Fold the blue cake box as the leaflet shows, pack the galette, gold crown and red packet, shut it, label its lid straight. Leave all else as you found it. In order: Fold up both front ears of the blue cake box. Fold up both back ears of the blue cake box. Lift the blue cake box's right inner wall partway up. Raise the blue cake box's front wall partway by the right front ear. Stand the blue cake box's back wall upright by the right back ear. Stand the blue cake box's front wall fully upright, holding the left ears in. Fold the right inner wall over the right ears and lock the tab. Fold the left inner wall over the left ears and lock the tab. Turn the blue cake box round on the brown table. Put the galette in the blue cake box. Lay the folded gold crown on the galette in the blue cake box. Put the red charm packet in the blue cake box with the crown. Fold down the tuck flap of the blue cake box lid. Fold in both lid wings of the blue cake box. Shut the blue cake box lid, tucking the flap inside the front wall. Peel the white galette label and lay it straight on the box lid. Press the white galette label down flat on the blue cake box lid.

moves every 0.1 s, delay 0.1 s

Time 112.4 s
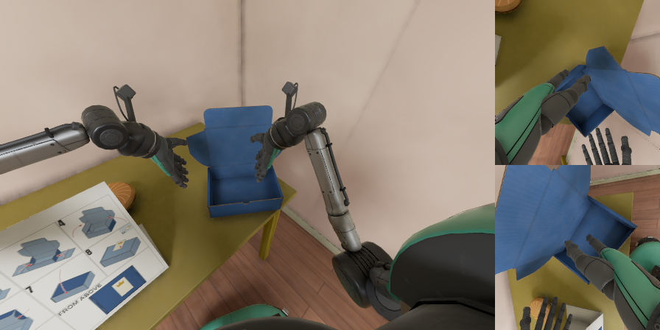C545 R493584344408535515538586534049t568587587i535646593m505656599r477648593l450624582e563603276 L471581341586534538545414476049t569412587i534354593m506343597r477352593l451376582e389543252 E482542

B498548492
B498541494
B498532496
B499521497
hold
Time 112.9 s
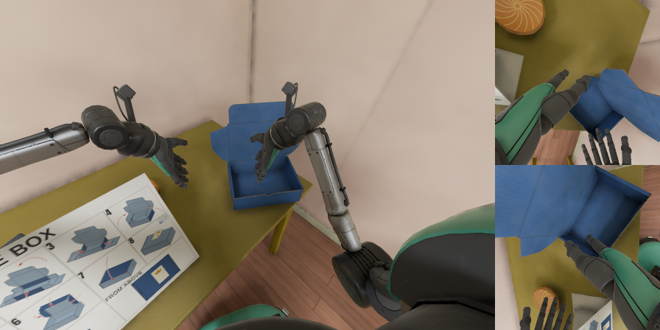C545 R493584345408535515538586534049t568587587i535646593m505656599r477648594l450624582e563603276 L472581341586534538545414476049t569412587i534354593m506343597r477352593l451376582e389543252 E482542

hold
hold
hold
hold
hold
